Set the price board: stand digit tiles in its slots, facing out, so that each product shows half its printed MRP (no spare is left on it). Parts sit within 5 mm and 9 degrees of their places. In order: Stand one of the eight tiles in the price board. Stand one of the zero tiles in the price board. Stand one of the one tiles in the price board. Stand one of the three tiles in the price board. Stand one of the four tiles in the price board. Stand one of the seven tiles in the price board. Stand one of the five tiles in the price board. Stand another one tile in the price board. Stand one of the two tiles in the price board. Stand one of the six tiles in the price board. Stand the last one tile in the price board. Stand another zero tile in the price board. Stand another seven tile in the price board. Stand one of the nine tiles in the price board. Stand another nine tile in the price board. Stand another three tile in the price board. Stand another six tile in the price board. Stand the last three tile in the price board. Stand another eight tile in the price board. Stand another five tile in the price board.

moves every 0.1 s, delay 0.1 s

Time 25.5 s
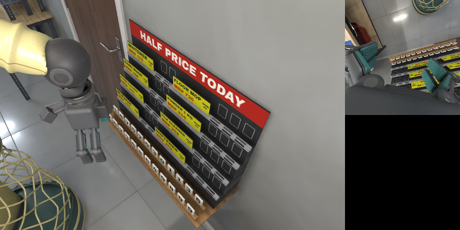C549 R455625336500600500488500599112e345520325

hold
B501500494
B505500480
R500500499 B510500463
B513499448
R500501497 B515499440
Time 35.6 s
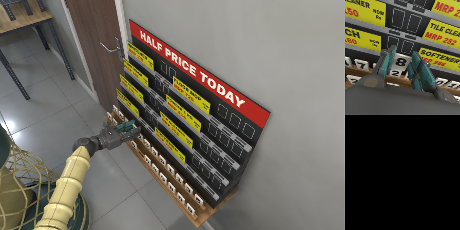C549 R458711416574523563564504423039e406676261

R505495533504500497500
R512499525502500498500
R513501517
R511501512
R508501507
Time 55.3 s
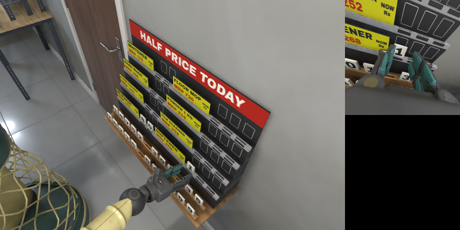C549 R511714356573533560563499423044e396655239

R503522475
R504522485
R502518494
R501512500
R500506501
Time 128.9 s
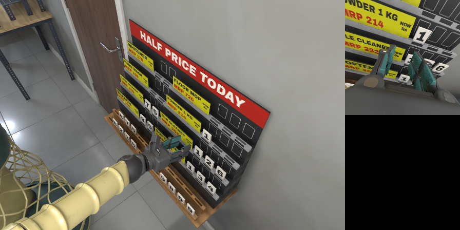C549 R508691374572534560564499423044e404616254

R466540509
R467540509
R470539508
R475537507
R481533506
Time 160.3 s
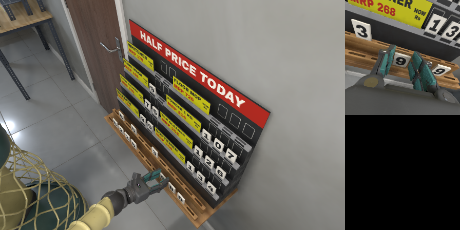C549 R490737366573534560564499423044e402648245

R502500501500500500486e502501503
R501500501e501499501
Re500500500
hold
hold
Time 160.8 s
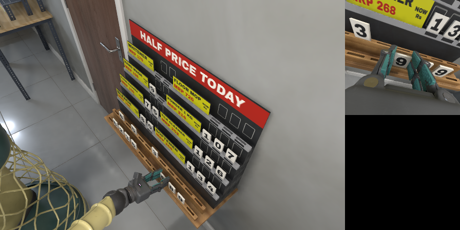C549 R490737366573534560564499423039e402648246

hold
R500499500
R500493500
R500486500
R500476500e500479499
R500468501
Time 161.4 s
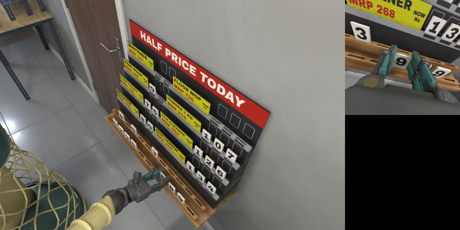C549 R490734366573534560564499423039e402646246

R500461501e498465499
R500458503e497463499
R498457513501500499500e501464506
R496457525502500498500e506465515
R493461537503500498500
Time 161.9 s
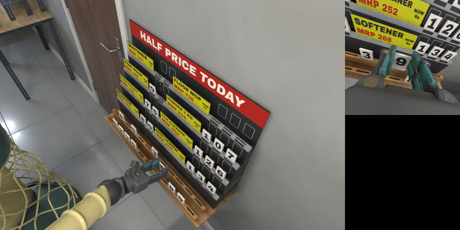C549 R490714368573533560564500423039e401628246

R491463545504500498500
R491463549505500498500
R490464550505500497500e514482531
R490463551505500497500
R490464551505500497500
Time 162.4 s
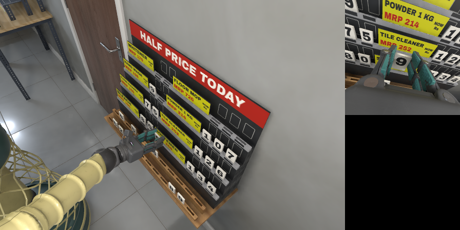C549 R485693392574525562564503423039e408616260

R490465550504500497500
R491466548504500498500e510482536
R494471544503500499500
R499477540502500499500
R507484533
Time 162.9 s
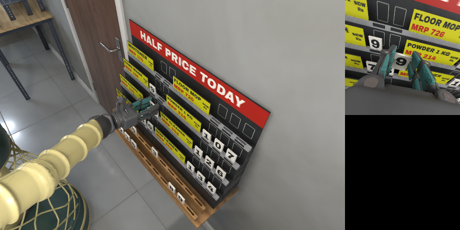C549 R480675418575518564564507423039e413607279

R513493526
R515498519e506502520
R513501513e505503515
R508501507e503503508
R504501503e502503505
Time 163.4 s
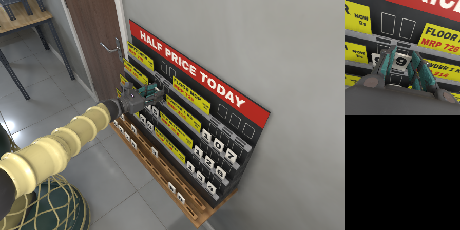C549 R486671431575517564564507423039e416606292

Re501502502
hold
hold
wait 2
R499500500500500499500
R499501500
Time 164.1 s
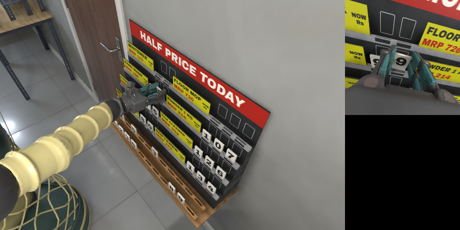C549 R487671432575517564564507423039e417607293

R499502499
R499503499
R499503499
R499502499
R500502499499500501500
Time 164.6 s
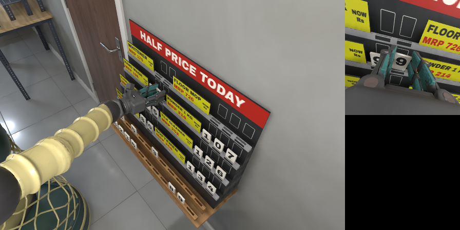C549 R487673431575516564564506423039e417608292

R501502500497500502500
R501503501495500503500
R502504502493500504500
R502505503492500505500
R502504503492500505500e493469523
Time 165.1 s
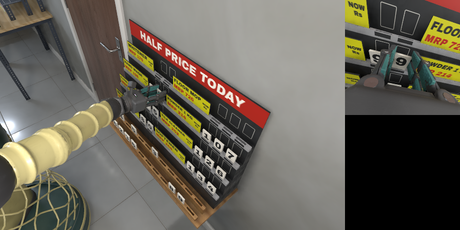C549 R487674432574525563564503423039e416602295

R501503502493500503500e493473520
R501504501
R501503500498500501515
R501501500499500501505
hold
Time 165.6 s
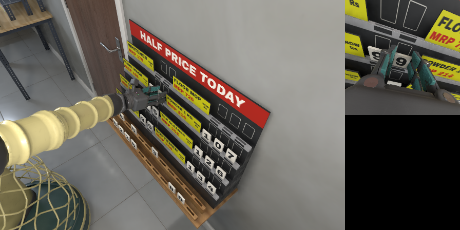C549 R488676433572533561564500423044e414593303

hold
hold
hold
R499500500
hold
hold
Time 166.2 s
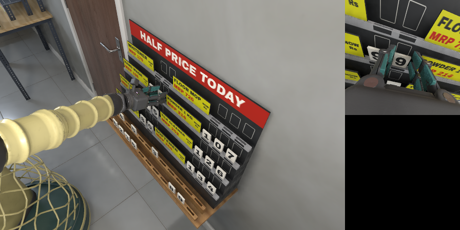C549 R488676433572533560564500423044e414592303

R496498496
R490496492
R483495488
R478498485
R473508485
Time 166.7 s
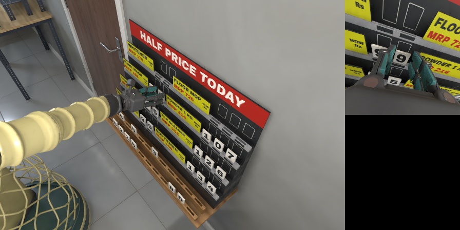C549 R484675430573533560564500423044e412591300

R468520487e500506488
R465533491e506517493
R462542494
R461547494
R461549493e512537500
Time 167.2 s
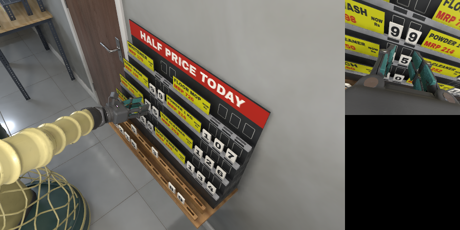C549 R466687424572533561564500423044e414597293

R460548494
R460548495
R465546496
R471545496e509538506
R481541498
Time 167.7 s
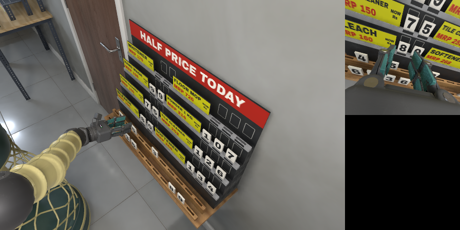C549 R446713420573533560564500423044e420619294

R489535499
R496527500
R499520499
R499512500
R499506501
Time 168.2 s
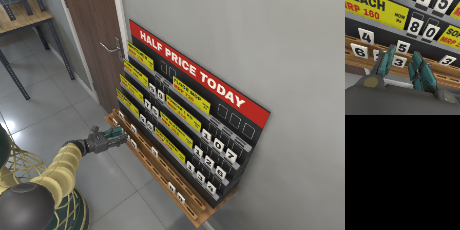C549 R440731419573533560564500423044e422635296

hold
hold
hold
R502503502e501498505
R504506503e501502508
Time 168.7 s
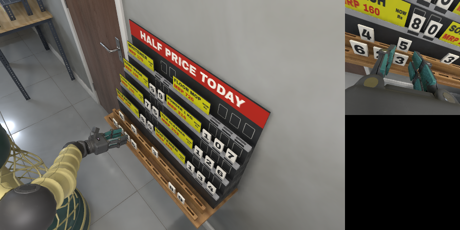C549 R440732419573533560564500423044e423636296

R505509506e502505506
R507510506e501509506
R507508506e501508504
R505506505e502506503
R505500503
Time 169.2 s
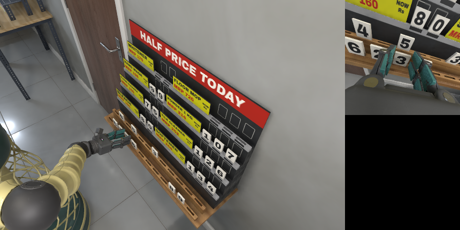C549 R443737422572533560564500423044e423640300

R502501502500500500486
hold
hold
hold
hold
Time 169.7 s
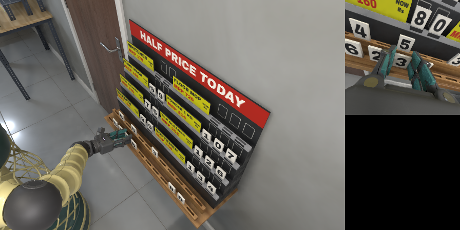C549 R444737423573533560564500423039e423640300

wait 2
R500494500
R500486500
R500476500
R500467500e497471497
R501461499e496463496
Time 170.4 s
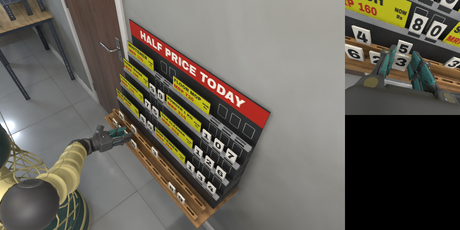C549 R444731423573533560564500423039e423635299

R503458498e494463494
R512458494e492463486
R523461487e489466479
R534462481502500499500e487469472
R541464477
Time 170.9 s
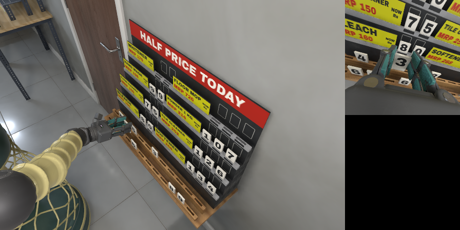C549 R449710420573533560564500423039e419616293

R546465474503500498500
R547465473503500498500e485486467
R547466473503500498500e485487469
R547465474503500498500e486491471
R547465474504500498500e487496472
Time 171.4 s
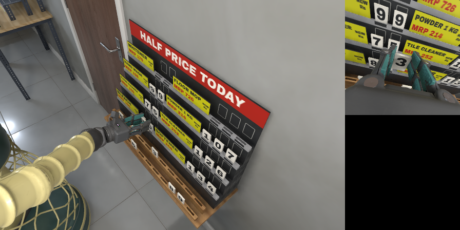C549 R473691407573528562564502423039e412605276

R547466473504500498500e488499475
R547467473504500498500e489502476
R546466474503500498500
R546466474503500498500
R546466474503500498500
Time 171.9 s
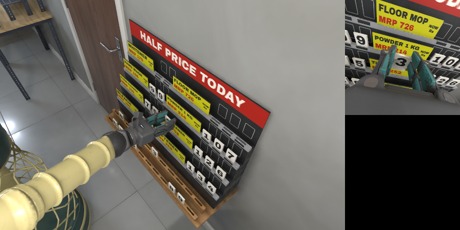C549 R499672392574522563564504423039e406604263

R546467474503501498500
R544468476
R540473482502500499500
R537478489
R533487498
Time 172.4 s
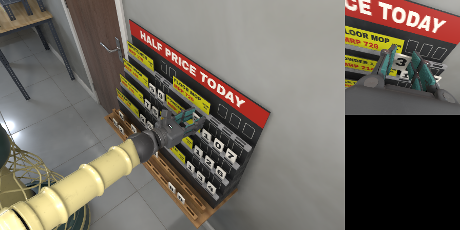C549 R523655380575518564564506424039e404609258

R528493507
R521499512
R515501512
R508501508
R504500504
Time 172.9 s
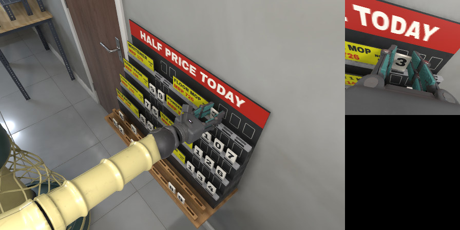C549 R537652382575517564564506424039e410614266

hold
hold
hold
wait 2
R499502501
R499504500500500499500e500502499
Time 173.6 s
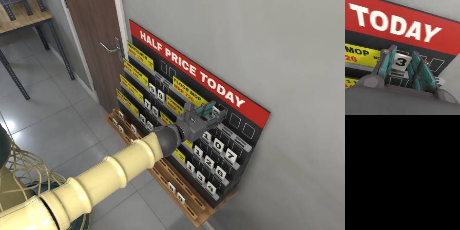C549 R538652383575517564564506423039e410614267

R499504499
R499503499
R499502499
R500502500497500502500
R502502501495500503500
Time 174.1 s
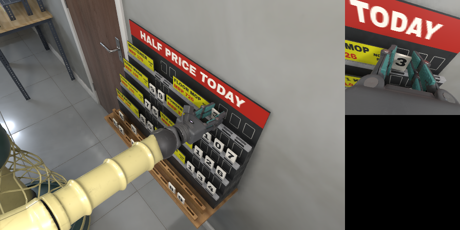C549 R538654382575516564564506423039e410615266

R502503503493500504500
R502503504492500505500
R502503503492500505500
R501503503493500504500
R501503502495500502500
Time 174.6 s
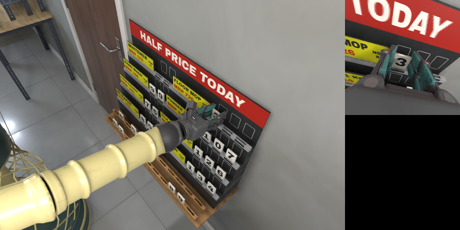C549 R539656384573529562564501423039e410601276

R501502500498500501514
R500501500499500500505
hold
hold
hold
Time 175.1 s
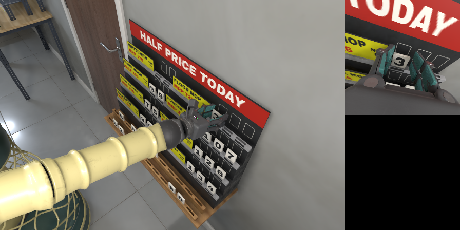C549 R539657384573533560564499423044e410597279

R500500500
hold
hold
hold
R495498496500500501500
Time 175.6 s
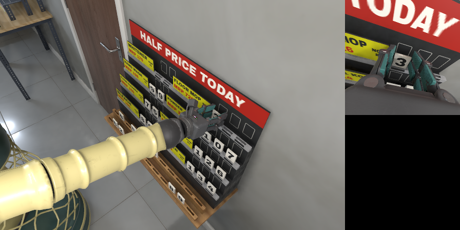C549 R539657384572533561564499423044e410597279

R489497492
R482495488
R476498487
R469506492
R462517501
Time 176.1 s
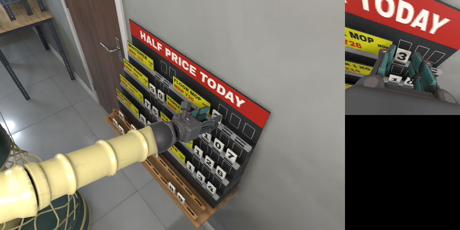C549 R532655380572533560564499423044e406592273

R457528510e494490497
R455535516499501500500e498494503
R453538520e502502503
R451541520500500501500e505506505
R451540519e507508506
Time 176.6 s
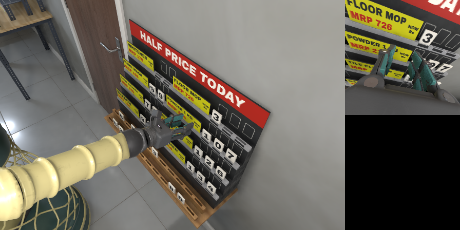C549 R509670385573533560563499423044e403589271

R451541520e509512507
R451541520e511516510
R451540520e512517512
R451540520e514521514
R451540520e515524516
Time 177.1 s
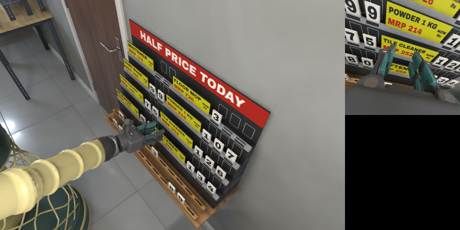C549 R482692395573533560564500423044e408596275

R451541520e516528518
R452541519e516530519
R457539517
R463538515
R475537511
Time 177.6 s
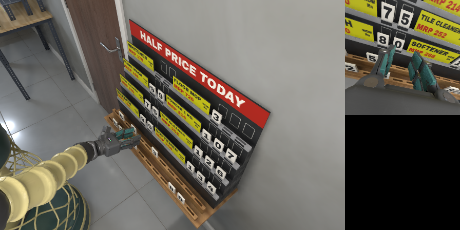C549 R457714405573533560564500423044e416611285

R485535507e509532513
R493528503
R497521502
R500512500
R500506500
